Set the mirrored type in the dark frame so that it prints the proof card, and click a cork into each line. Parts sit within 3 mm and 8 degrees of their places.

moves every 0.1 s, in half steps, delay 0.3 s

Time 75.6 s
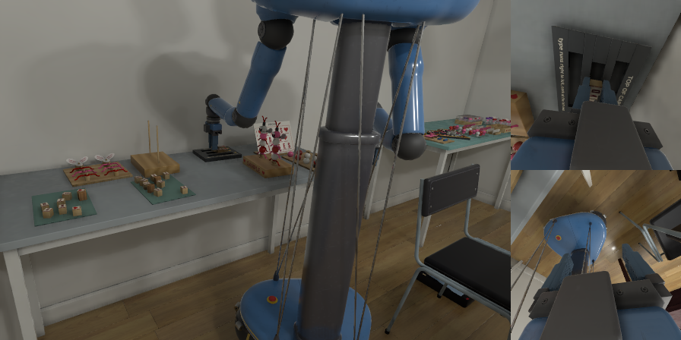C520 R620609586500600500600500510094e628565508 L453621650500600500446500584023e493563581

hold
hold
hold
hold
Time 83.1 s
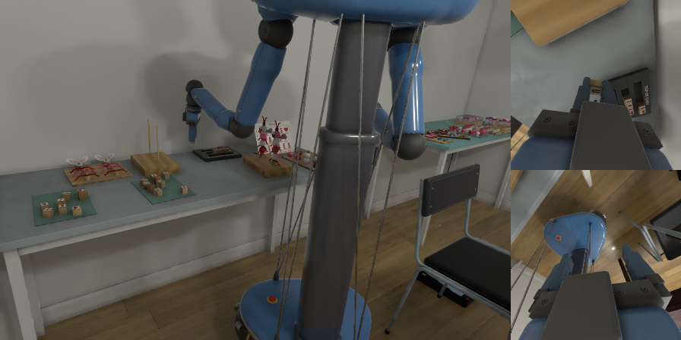C520 R620609586500600500600500510094e628565508 L437602625496600502488497599023e491568568

L548524609498464498500
L536530591502470498500
L528538567502478500500
L519542547502484500500
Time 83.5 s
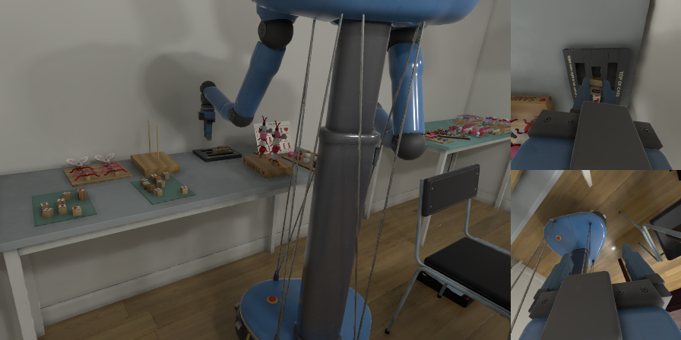C520 R620609586500600500600500510094e628565508 L449606651500600499458501591023e490561585

L510538528
L504526511502496500500
L502514502
L502504500500500500500
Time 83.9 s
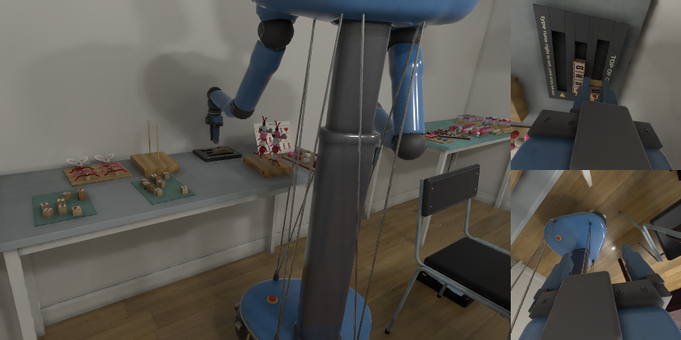C520 R620609586500600500600500510094e628565508 L453615663500600500447500585023e490556592

hold
hold
hold
hold
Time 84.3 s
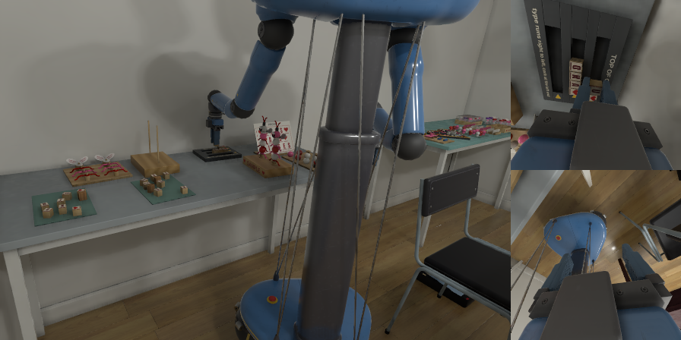C520 R620609586500600500600500510094e628565508 L454617663500600500446500584023e490556592

hold
L498508500
L498516500
L500520500
L502522500
L502522500
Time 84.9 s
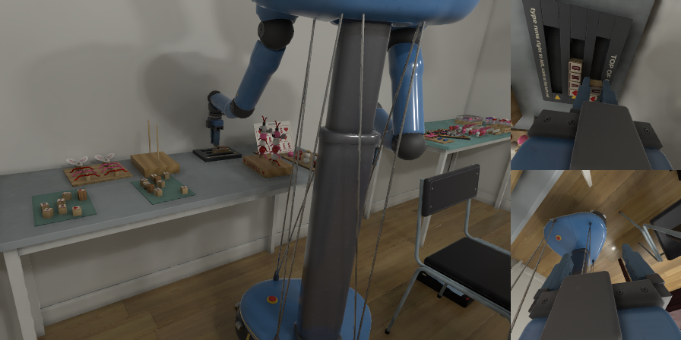C520 R620609586500600500600500510094e628565508 L453618663500600500446500584023e490556592

L504520501
L504512503
L504506503
L504502503
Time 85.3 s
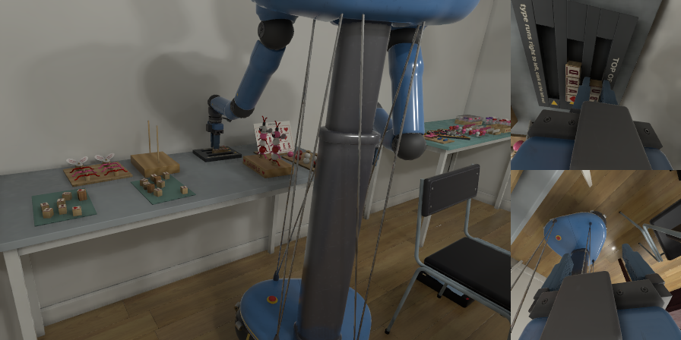C520 R620609586500600500600500510094e628565508 L454623663500600500446500584023e490555592

hold
hold
L500502500500500500510
L500502500500500500509
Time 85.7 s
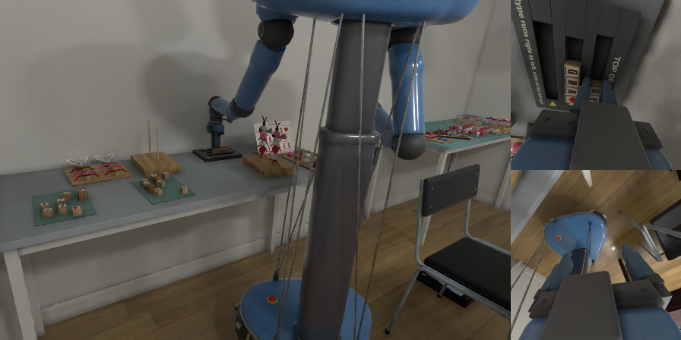C520 R620609586500600500600500510094e628565508 L454624664500600500446500584023e490555593

hold
hold
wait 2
L500496500
L500484498
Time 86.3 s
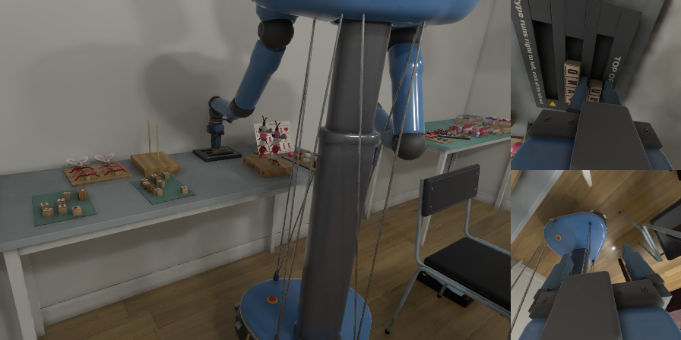C520 R620609586500600500600500510094e628565508 L454624664500600500446500584032e490555593

L499468496
L497452479500504500500
L493440456500510500500
L488442419500518500500
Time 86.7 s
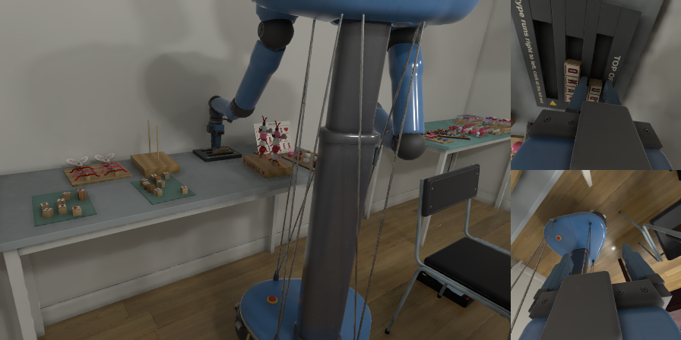C520 R620609586500600500600500510094e628565508 L454622664500600500446500584032e490556592

L483448388500526500500
L476456369503534505500
L471462362507538509500
L469470362508540513500
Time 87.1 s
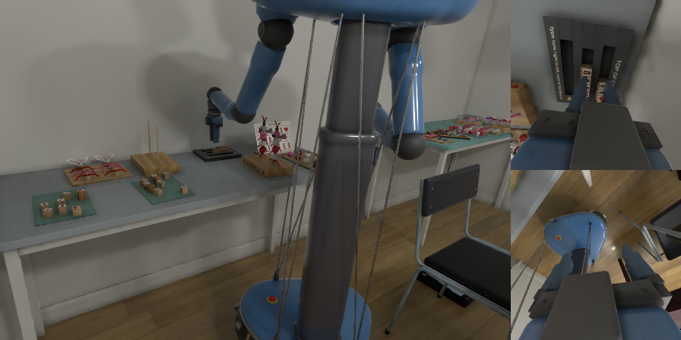C520 R620609586500600500600500510094e628565508 L452610650500600501455499589032e493564579

L469474364508542515500
L471478378505542517500
L474482397500536514500
L481488426496526510500
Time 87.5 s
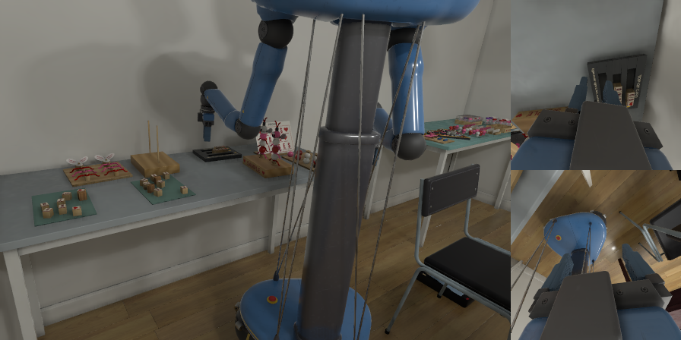C520 R620609586500600500600500510094e628565508 L446601620492599508483491598032e501573557

L488494458497516508500
L493498481
hold
L500500498500500500500
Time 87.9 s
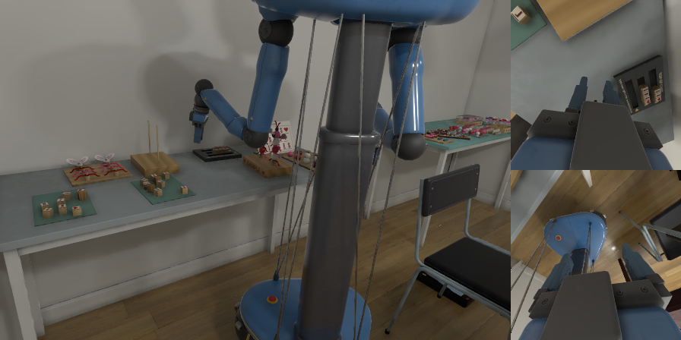C520 R620609586500600500600500510094e628565508 L442598600486598512508489599032e506575549

hold
hold
B499505506
B496515515
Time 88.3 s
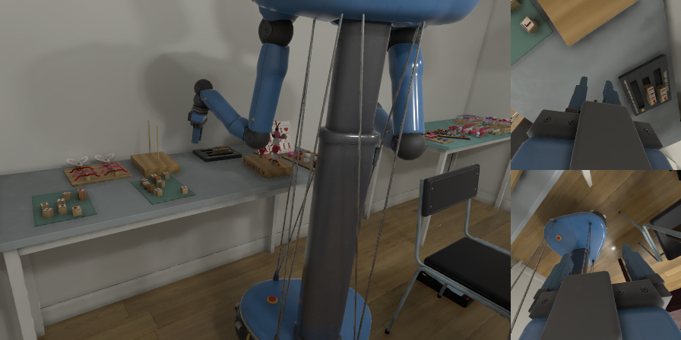C520 R620609586500600500600500510094e628565508 L441598599485598512510490599032e507575548

L496500499 B494525526
B491533534
B490539540
B489541542
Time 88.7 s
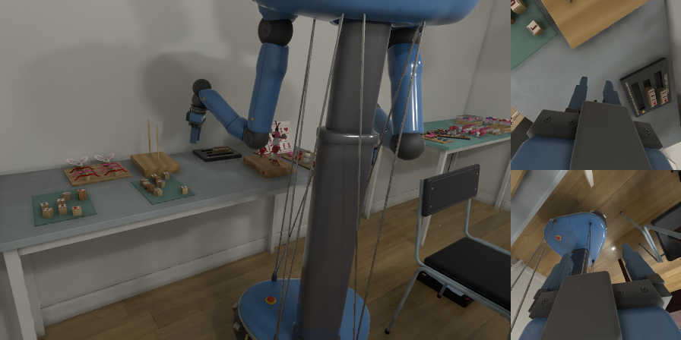C520 R616609586499600500599501513094e623565508 L436597594484598511507490599032e500575543

B489541543
B489538540
B491532535
B493524527
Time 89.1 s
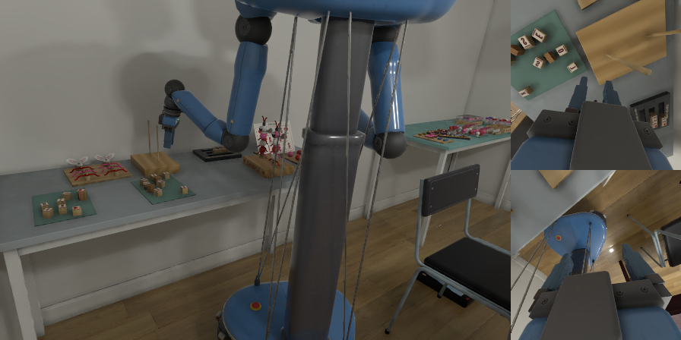C520 R589609584500600500597500525094e608565508 L410598569483598509494490599032e481575527

B496515517
B499506507
hold
hold
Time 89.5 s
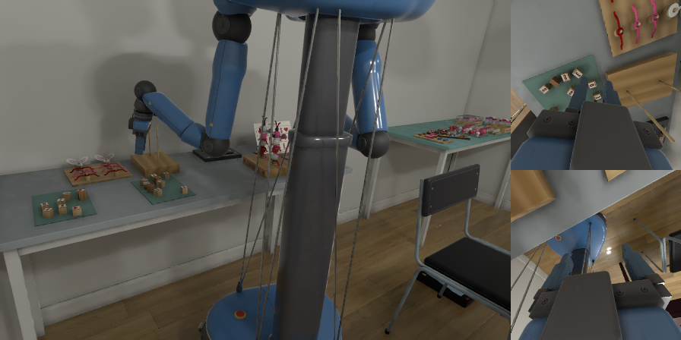C520 R571609580500600500594500535094e598565507 L394598547483598508484489598032e470575515

hold
hold
hold
hold
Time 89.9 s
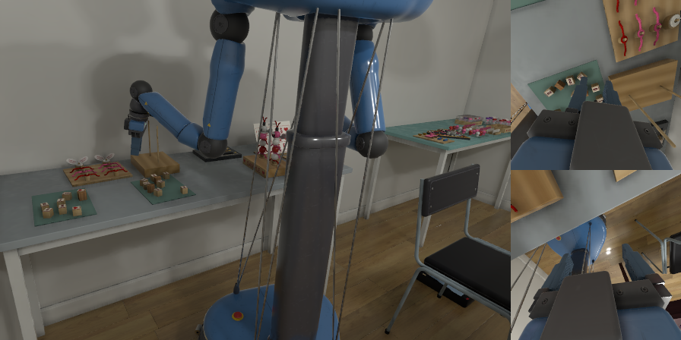C520 R571609581500600500594500535094e598565507 L394597547482598507484490598032e470575515

hold
hold
hold
L493500493498508500500
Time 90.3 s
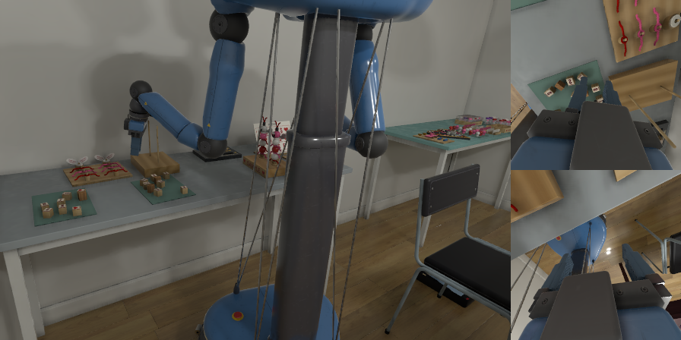C520 R570609580500600500594500535094e598565507 L393598546482598508484490598032e470575515

L484504483496516499500
L472506471492530501500
L460508459488546500500
L450510448486560498500
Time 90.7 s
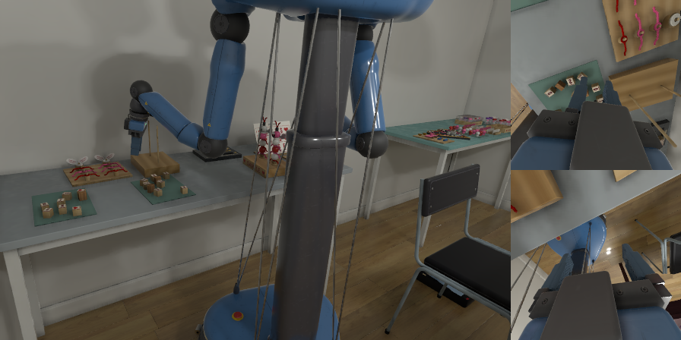C520 R570609580500600500594500535094e598565507 L393597545483598507488491599032e469575515

L441512438485570496500
L438514434485576494500
L436516431487578492500
L438520434490578488500
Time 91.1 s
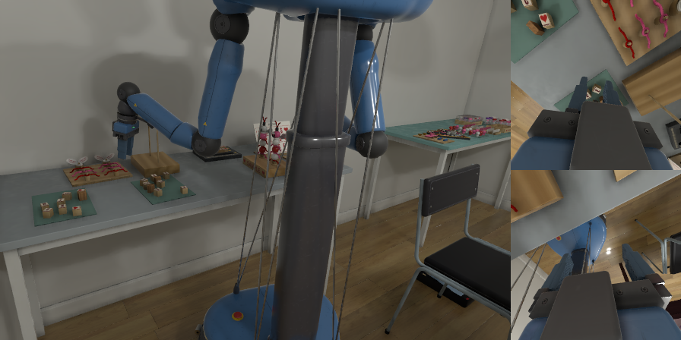C520 R570609580500600500594500535094e598565507 L383600535486599504526500596032e460574515

L443524434492576487500
L450530442495568491500
L457536453499558496500
L465544464498544498500
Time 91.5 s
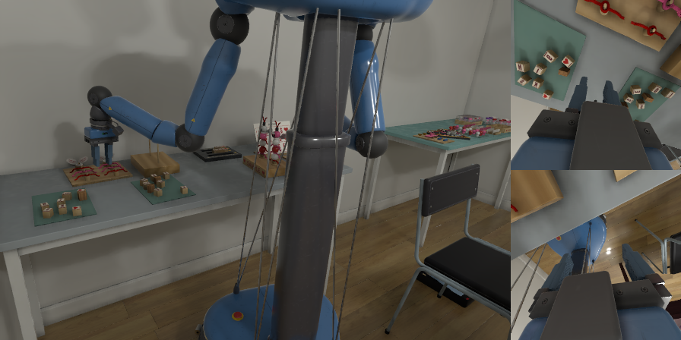C520 R570609580500600500594500535094e598565507 L369604520496600501576502565032e446569512

L475546476498530500500
L485536490500516502500
L494524497500506502500
L500512500
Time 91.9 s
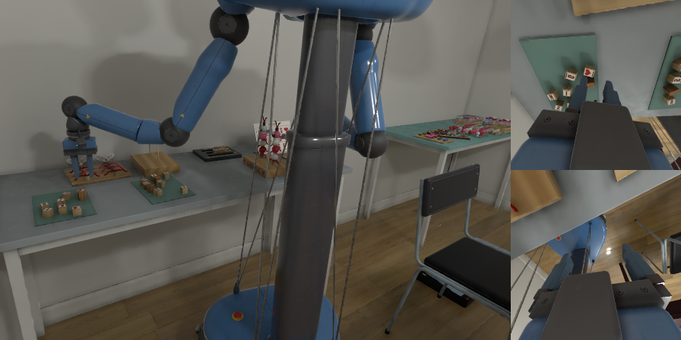C520 R570609580500600500594500535094e598565507 L360613510501600500595499530032e438565510

hold
hold
hold
hold
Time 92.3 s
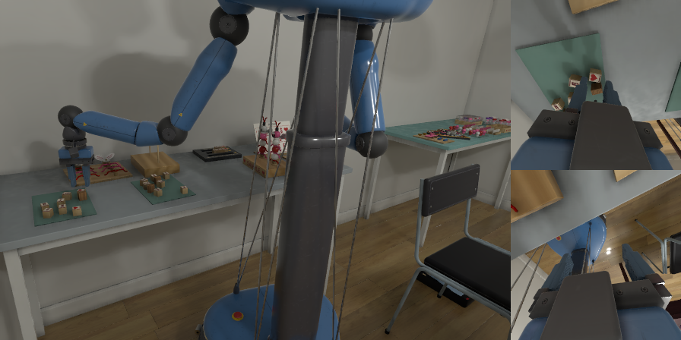C520 R570609580500600500594500535094e598565507 L359618509500600500597500525032e439565510

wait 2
L500508498
L501518496500498500500
L500526498
L500526500
